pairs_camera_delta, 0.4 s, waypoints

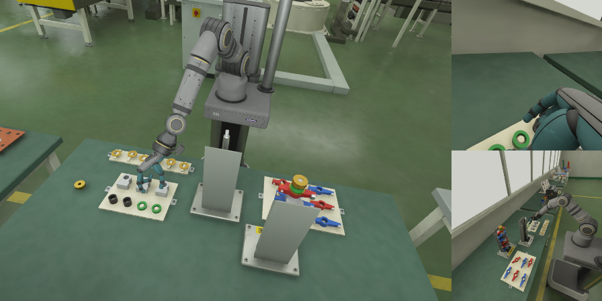R -234 118 778, 9 96 28, -93 18 -32, 27, tips 13 12 104, 12 67 105, 5 37 62. Base. Camera 721, 10 -74 -66

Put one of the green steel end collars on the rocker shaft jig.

position x=-2 y=+23 z=+29 rotation rx=-1.5 ry=+2.4 rz=+4.6 grip=+1 thumb thumb_x=+0 thumb_y=-1 thumb_z=+0 index index_x=+0 index_y=+0 index_z=+0 middle middle_x=+0 middle_y=-1 middle_z=+0 | base forward=+0 left=+0 turn_left=+0.0
